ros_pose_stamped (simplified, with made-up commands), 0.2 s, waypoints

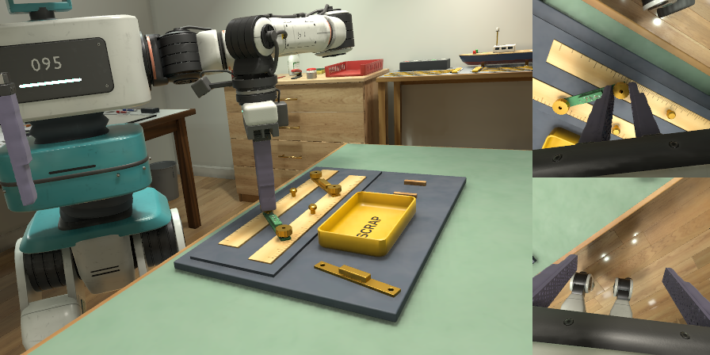R 484 -66 170, 0 0 -100, 0 -100 0, 128. L 335 315 49, 0 0 -100, -98 20 0, 23. Base. Camera 1011 135 307, -92 25 -30, 29 95 -10
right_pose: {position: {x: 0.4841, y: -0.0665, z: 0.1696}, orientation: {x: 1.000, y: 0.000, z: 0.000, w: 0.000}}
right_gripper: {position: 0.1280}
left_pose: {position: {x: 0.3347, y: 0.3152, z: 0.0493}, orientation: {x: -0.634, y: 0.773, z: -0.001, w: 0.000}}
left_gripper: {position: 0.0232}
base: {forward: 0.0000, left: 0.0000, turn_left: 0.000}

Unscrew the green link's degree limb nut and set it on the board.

right_pose: {position: {x: 0.4846, y: -0.0662, z: 0.1701}, orientation: {x: 1.000, y: 0.000, z: 0.000, w: 0.000}}
left_pose: {position: {x: 0.3351, y: 0.3144, z: 0.0491}, orientation: {x: -0.918, y: 0.396, z: 0.000, w: 0.001}}
left_gripper: {position: 0.0002}
base: {forward: -0.0001, left: -0.0001, turn_left: 0.000}
